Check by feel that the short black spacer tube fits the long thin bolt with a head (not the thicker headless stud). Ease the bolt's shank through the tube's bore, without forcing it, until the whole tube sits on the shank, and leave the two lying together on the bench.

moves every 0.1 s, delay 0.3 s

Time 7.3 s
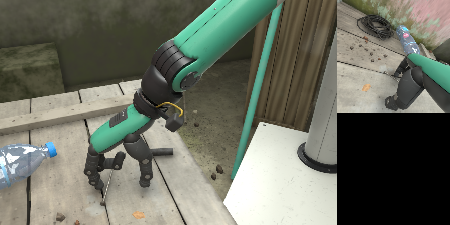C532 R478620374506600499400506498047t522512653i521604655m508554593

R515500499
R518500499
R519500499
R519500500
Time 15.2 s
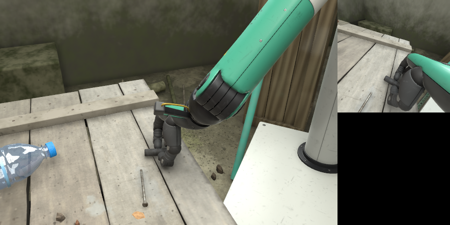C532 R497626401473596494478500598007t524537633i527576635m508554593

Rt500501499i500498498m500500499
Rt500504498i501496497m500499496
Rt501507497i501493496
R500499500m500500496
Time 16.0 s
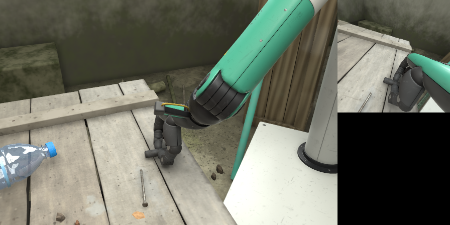C532 R497626402473596494478500598002t524540632i527571634m508554588

R500492500t501504499i501496499m500500496
R500491500
R500490500m500501498
R500490500t500504499i500495498m500502498
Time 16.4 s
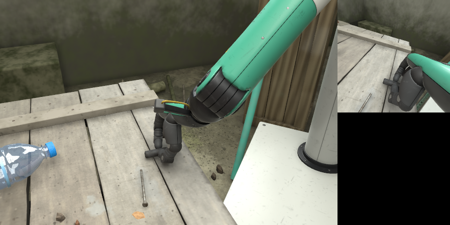C532 R497624402473596494478500598002t524540633i527572635m508554582

R499493500t500505498
R500498500t500506498i501494497
Rt501507497i502493496m500500499
Rt501508497
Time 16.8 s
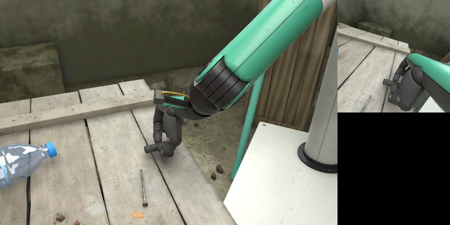C532 R497620402473596494478500598003t524540633i527571636m508556580

Ri502492495
R500500500500499500500
R499499500500497500500
R498499500500493500500
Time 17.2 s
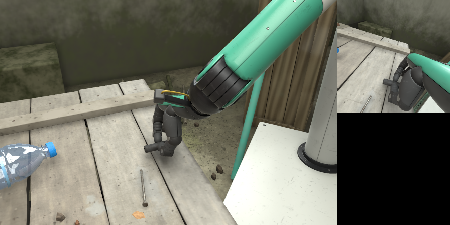C532 R497620402473596494478500598002t525541633i528571636m508556579

R497498501500489500500
R496498501500485500500
R495498501500483500500
R496499501500485501500
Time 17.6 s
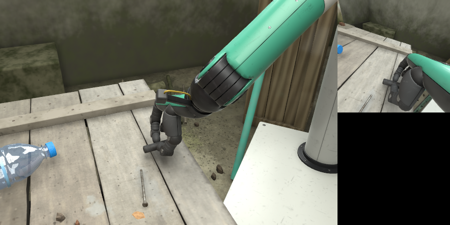C532 R496620401474596491468500595002t525541633i528571636m508556579

R497499501500489501500
R497499501500490500500
R497498500500490500500
R497498501500491501500
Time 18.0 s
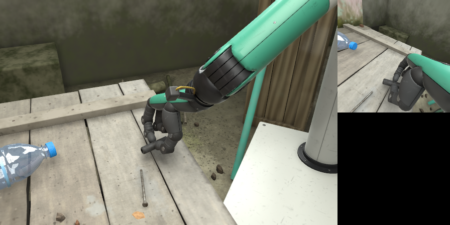C532 R494619402477596486448500585002t525541633i528571636m508556579

R497499501500491501500
R497500501500490500500
R497499500500490500500
R497499500500491500500
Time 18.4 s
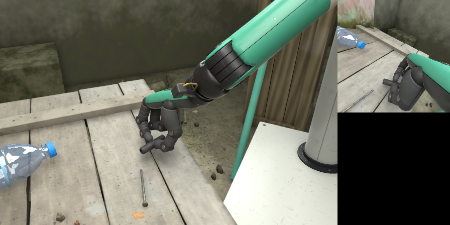C532 R493619402479596483437500578002t525541633i528571636m508556579

R497499500499491500500
R497499501499491501500
R497499501500491501500
R498500501500490500500
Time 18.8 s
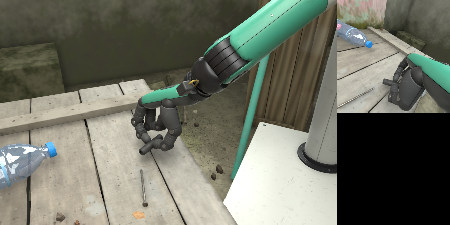C532 R492619402482596479425500566002t525541633i528571636m508556579

R497500500500490500500
R497500500500491500500
R497500500500491500500
R497500500500490500500
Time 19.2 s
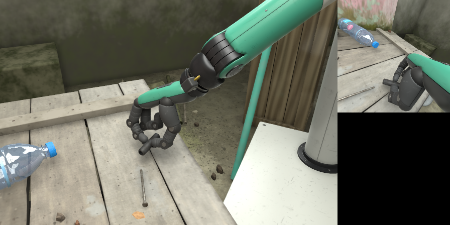C532 R491619402485596477416500554002t525541633i528571636m508556579

R497500501500490500500
R497500501500491500500
R497500500500490500500
R497501500500490500500
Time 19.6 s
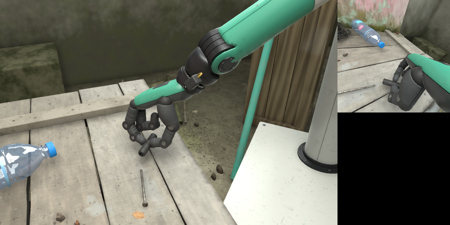C532 R489619402489596475409500542002t525541633i528571636m508556579

R497501500500489500500
R496501500500489500500
R496501500500488500500
R496503500500487500500
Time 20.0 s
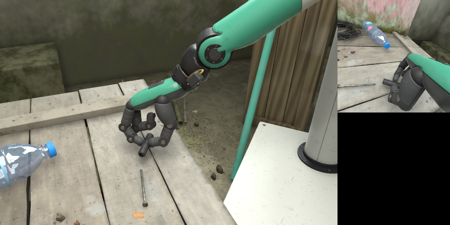C532 R488620402493596474404500527002t525541633i528571636m508556579

R495504500500486500500
R495508500500487500500
R496512500499489500500
R498511500500493500500
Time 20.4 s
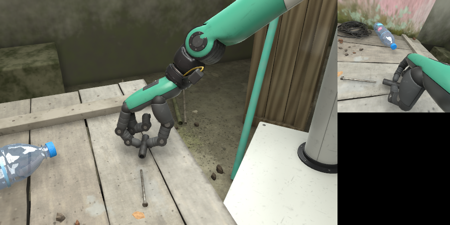C532 R486621402498596473400500509002t525541633i528571636m508556579

R499506501
R501504500t501507497i500493496
Rt501505498i500495498
Rt500502499i500498499
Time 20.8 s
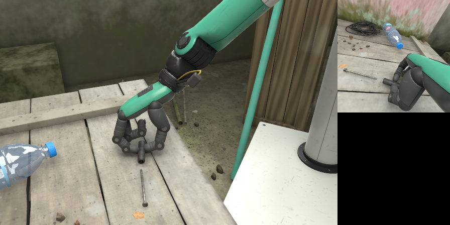C532 R485625402500596473400500498002t525541633i528571635m508556579

Rt500500501i501500500
Rt500499500i501501500
Rt500498500i500502500
Rt500497500i500503500
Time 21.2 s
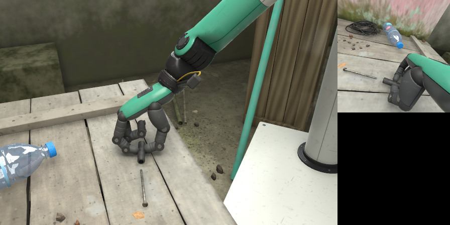C532 R485625402500596473400500498003t525540633i528571635m508556579

Rt500495500i500505500m500500501
Rt500492501i499510500m500499506
Rt499496500i498507500m500498509
Rt499500500m500498509
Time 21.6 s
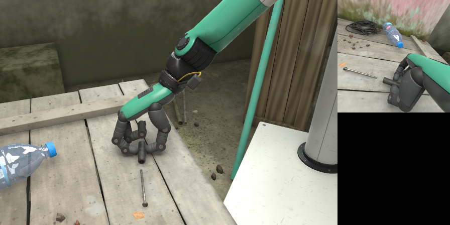C532 R486626402500596473400500498008t525537633i528575635m508556579

Rm500500507
Rt500501500m500501505
hold
Rm500500502
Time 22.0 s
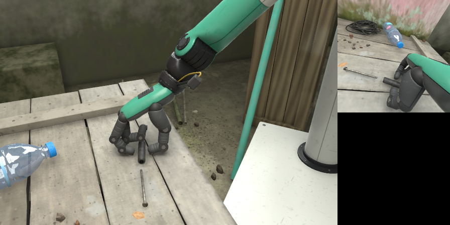C532 R486626402500596473400500498013t524534633i526582635m508554589

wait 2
R500498500
R500496500500500501500t500501500i500498500
R501492499499500504500t500505500i500495500
R501488499499500508500
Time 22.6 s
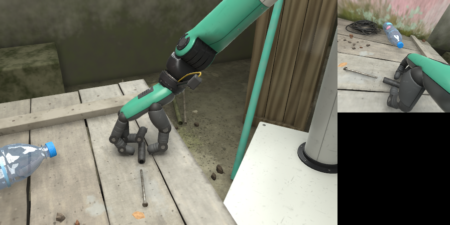C532 R486626402500596473400500498013t524534633i526582635m508554593

R503488496500500512500
R503489492500499514500
R504490485501499512500t500501500
R504491474504499508500t500496500
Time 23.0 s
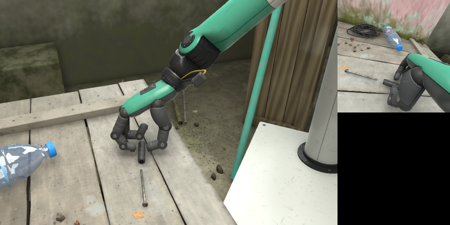C532 R486622401492596472400491498007t524538633i526578635m508554593

R505496471505499504500t500499499i500497499m500500499
R503498479504499500500t500501500i500499500m500501500
R501499485502499498500t500502499i500498499m500500499
R501500486502499497500t501505498i501496498m500500497
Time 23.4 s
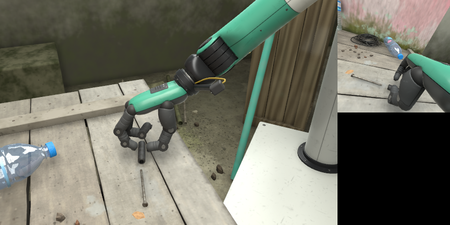C532 R487618393479595476403477495008t524537633i526577635m508554593

R502501487503499497500t500501500i500501500m500500501
R501500488503499497500t500500501
R501500490502499497500
R500499492502499498500
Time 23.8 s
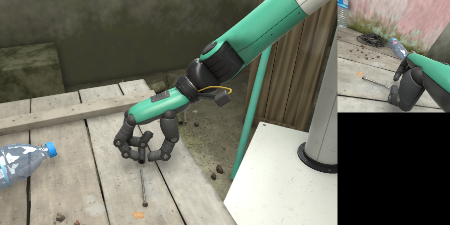C532 R488618386482596480402481493003t524541632i527574634m509554591

R500500493502500498500
R500500492502500498500
R501500492502500497500
R501500492502500497500
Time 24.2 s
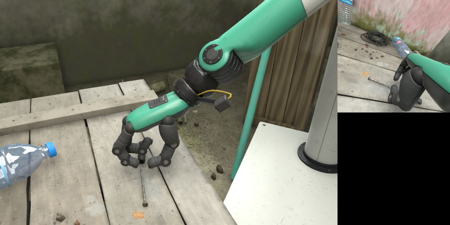C532 R488619382485598483402484491005t524540633i527577635m509554593

R500500492502500498500
R500500492503500498500
R501501488504499497500
R501503482505498496500
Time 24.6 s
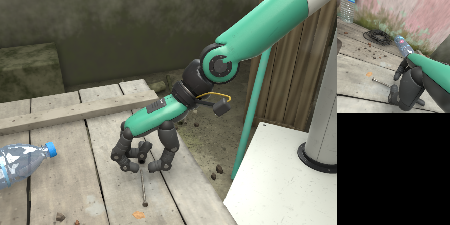C532 R488619379489598486401488490005t524540633i527577635m509554593

R501504479506498495500
R501506479506499495500
R501508481506499495500
R501507487
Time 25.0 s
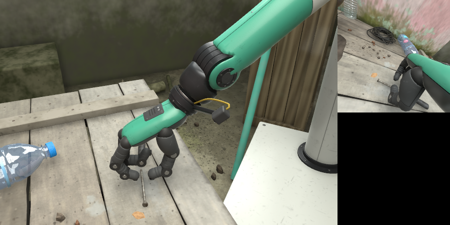C532 R489620373494600493401493487005t524540633i527577635m509554593

R500504494501499499500
hold
hold
hold
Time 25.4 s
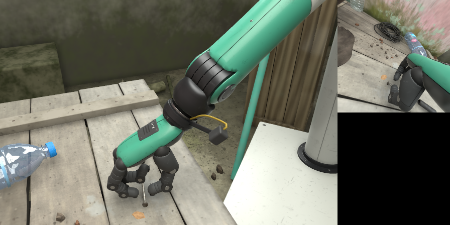C532 R490623366500600500401500486005t524540633i527577635m509554593

R500501500
R500502500
R501503500500500499500
R501504500
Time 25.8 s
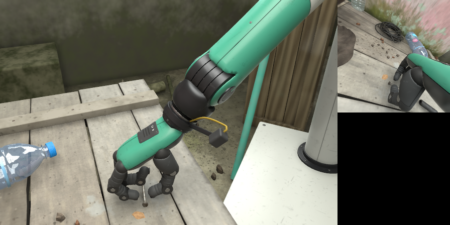C532 R489623366500600500401500485005t524540633i527577635m509554593

R500504500
R500504500
R500504500
R500505500
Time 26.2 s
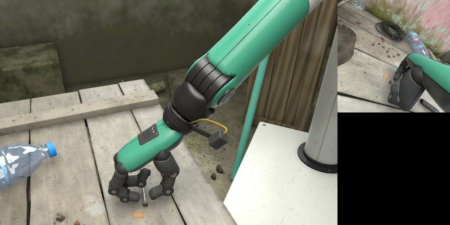C532 R490625366501600500401501485005t524540633i527577635m509554593

R500505500
R500505500
R501499500i499502502
Ri499503503
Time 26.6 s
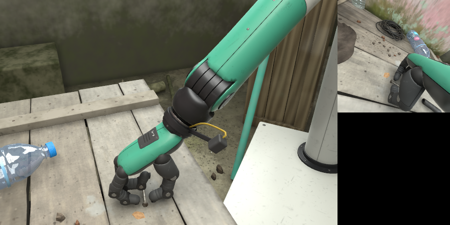C532 R489626366500600500401500485005t524540633i527576634m509554593

hold
hold
Ri499502502
hold
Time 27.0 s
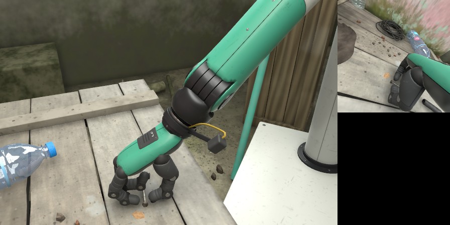C532 R490626366501600500401500485005t524539633i526576635m509555593

Rt500505500i500496501
R501501501
Rt500505500i501495500
Rt500503500i501495500
Rt500503500i501495500
Rt500503500i500496501
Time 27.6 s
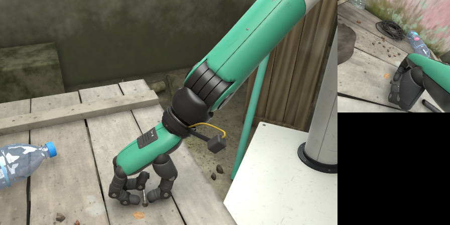C532 R489626366500600499401500485000t524544633i527573635m509554593

Rt500504500i500496501
Rt500500499i499500500
Rt500502498i500499498m500500498
Rm500499496
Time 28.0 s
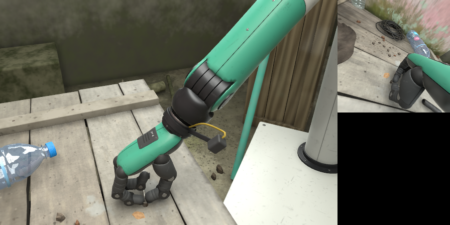C532 R489626366500600499401500485000t524546633i528567635m509555593

Rt501503499i501497499
Rm500500496
R500499500m500500496
R500497500
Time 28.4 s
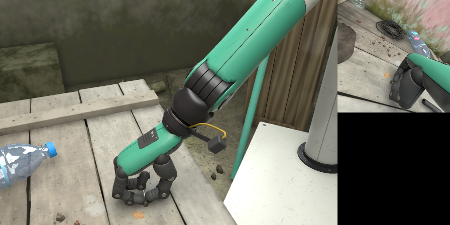C532 R490626366501600500401501485000t524547632i528567634m509554590

R500495500m500500497
R500493500t500503499i500497499
R500491500m500501497
R500490500t500504499i500496498m500501497
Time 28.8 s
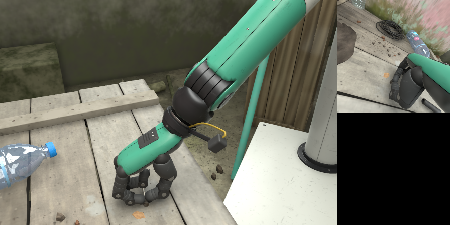C532 R490625366501600500401501485000t524547633i528567635m509554586

R500491499t501505498i501495497m500500497
R501494500m500501497
R500496500i501494497m500501497
hold
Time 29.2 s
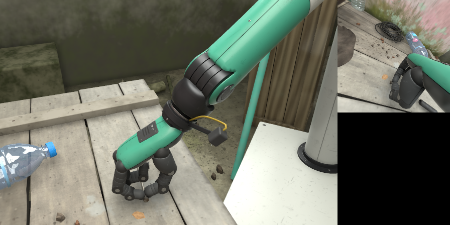C532 R490622366501600500401501485000t524548633i528567635m509555582

hold
R500499500500501500500
R499496499
R499491497499503500500
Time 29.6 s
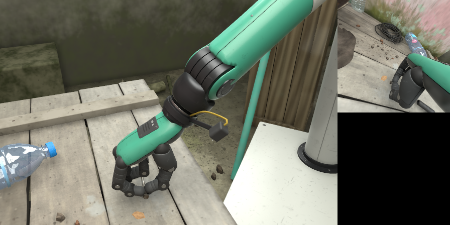C532 R490620366501600500401501485000t524548633i528566635m509556579

R499488495498505500500
R498490494498507500500
R496497495498509500500
R496509500498507500500
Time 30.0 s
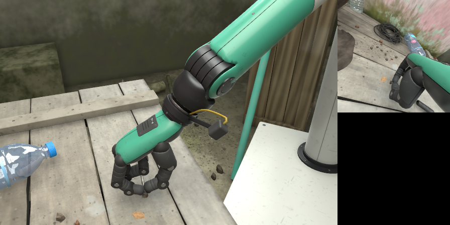C532 R490618365501600499401501489000t524548633i528566635m509556579

R497519506499504500500
R498519509
R499515509
R500509507
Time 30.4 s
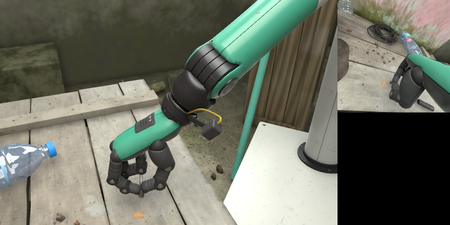C532 R488619364500600495400500500000t524548633i528566635m509556579

R500504503
R500501501
hold
hold
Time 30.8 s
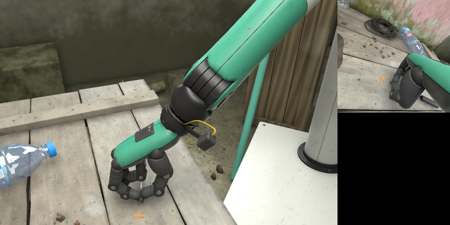C532 R488625368500600495400500500000t524548633i528566635m509556579

hold
R500500501499500501500
R500500502
R500500502499501500500
R499499502499501500500
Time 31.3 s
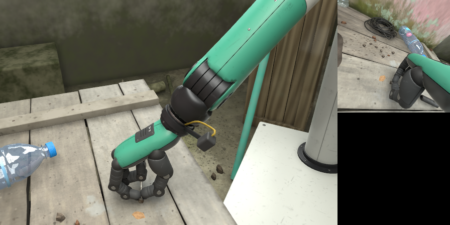C532 R488625368500600495400500500000t524548633i528566635m509556579

R500500503
R500500504
R500500505
R500499505
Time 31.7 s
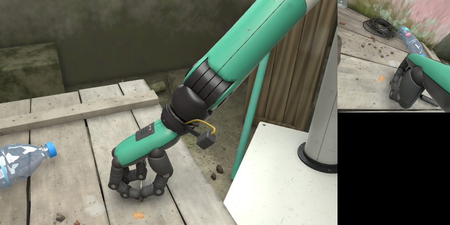C532 R487625369499600494400500501000t524548633i528566635m509556579

R500500505
R499500505
R500500505
R500500505
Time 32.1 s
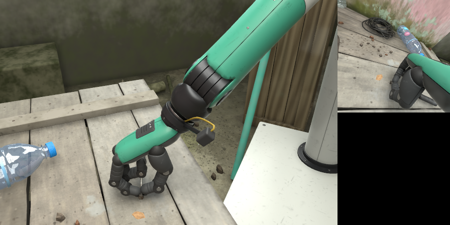C532 R487625371499600494400499501000t524548633i528566635m509556579

R500500505
R499499505
Rt500504499i501494496m500500499
hold
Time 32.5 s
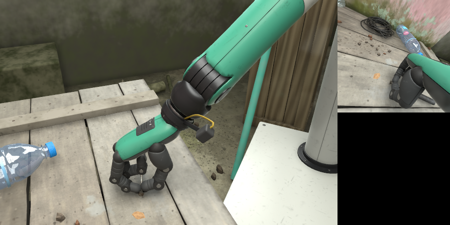C532 R487625373499600494400500501000t524548633i528566635m509556579

hold
Rt500502500i501496497m500500501
R500500500m500499503
R500500502
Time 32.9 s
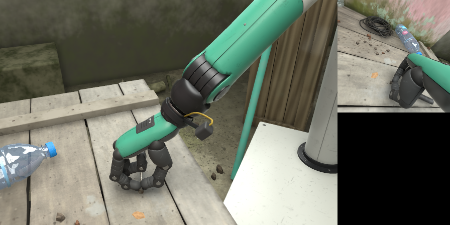C532 R487625374499600494400500501000t524548633i528566636m509556578

R500500504500500499500
R500500505t501503499i501494497
R500500505
R500500505t500504498i501494496m500501499
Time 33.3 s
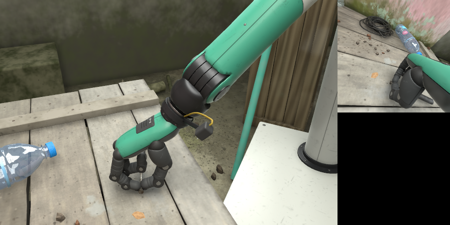C532 R487625374500600494400500501000t524548633i528567636m509555581

R499500505
R500500505
R500500505m500500498
R500500505
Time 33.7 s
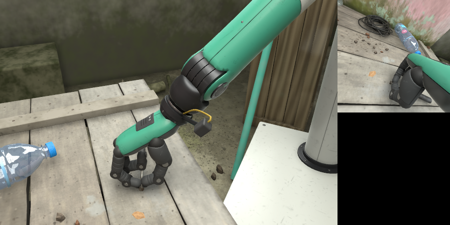C532 R487625377500600494400500501000t524548633i528566636m509555581

R500500505
R500500506
R500499505
R500499505
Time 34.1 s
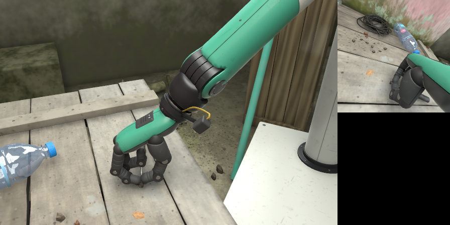C532 R487625379500600494400500501000t524548633i528566636m509556579

R500500505
R499500505
R499500505
R500499505
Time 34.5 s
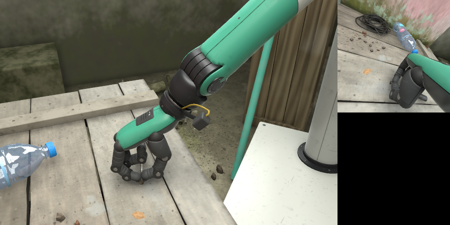C532 R487625381500600494400500501000t524548633i528566636m509556579

R500499505
R500500505
R499500505
R499500505
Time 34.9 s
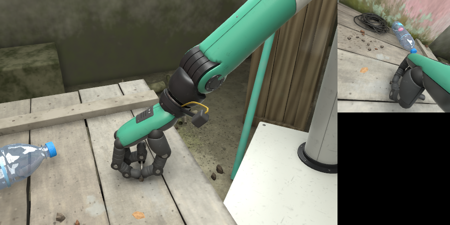C532 R487625383500600494400500501000t524548633i528566636m509556579

R499500505
R500499505
R500499505
R500500505
